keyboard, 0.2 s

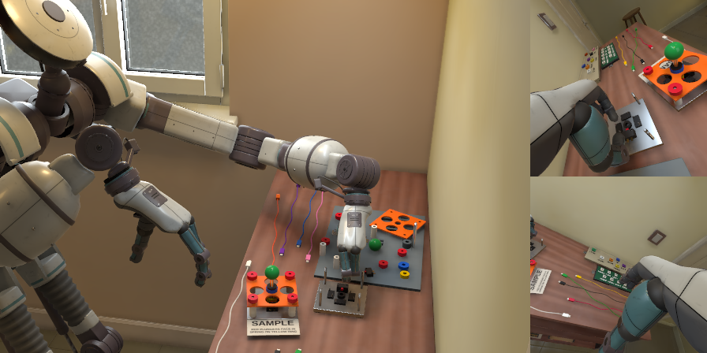R -170 740 1108, 0 100 0, 92 0 -40, 119, tips 21 -14 152, 30 130 154, 6 130 155. L 208 995 1452, 0 100 0, 6 0 100, 13, tips 24 -35 133, 26 -83 135, 9 -54 93. Base. Camera 1059, 0 45 89, 100 -1 0

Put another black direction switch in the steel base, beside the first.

L> d6 r8 w7 q8 z3
